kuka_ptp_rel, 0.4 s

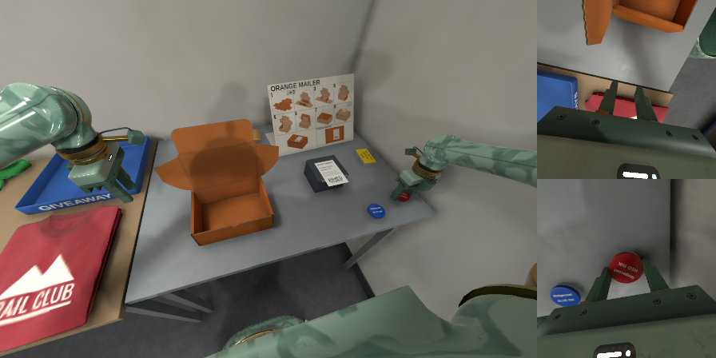R joints 65 81 -84 78 111 -75 18, 389 -594 17, -1 -1 -100, -1 -100 1, 54. L joints 87 47 -74 101 127 -124 6, 498 241 195, 0 1 -100, -100 -1 0, 30. Torso joints 316. Base. Head -16 49. Camera 150 -21 548, 63 -18 -76, -27 -96 0

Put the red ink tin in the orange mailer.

R: PTP_REL {A1 4.11, A2 4.16, A3 3.47, A4 5.38, A5 2.66, A6 -9.52, A7 4.82}
R: GRIP(46.7)
